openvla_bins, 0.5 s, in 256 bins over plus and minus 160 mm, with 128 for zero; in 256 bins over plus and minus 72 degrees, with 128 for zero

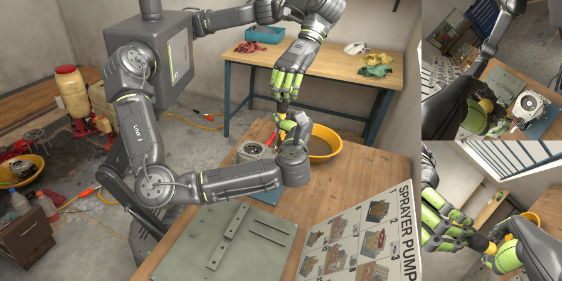R 196 -69 744, -38 -49 79, 92 -19 33, 17, tips 18 29 124, 23 60 125, 6 61 125, -10 43 56, -22 42 51. L 190 -125 709, 1 80 60, 73 -41 54, 22, tips 10 -30 123, 22 -65 125, 5 -68 125, -13 -61 122, -28 -63 109. Base. Camera 1476, -2 -80 -60

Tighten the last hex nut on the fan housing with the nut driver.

128 129 126 128 128 128 103 126 101 134 130 148 132 129 148 132 128 126 131 128 126 131 128 128 128 128 138 136 18 130 128 128 128 128 128 128 128 128 128 128 128 128 128 128 128 128 128
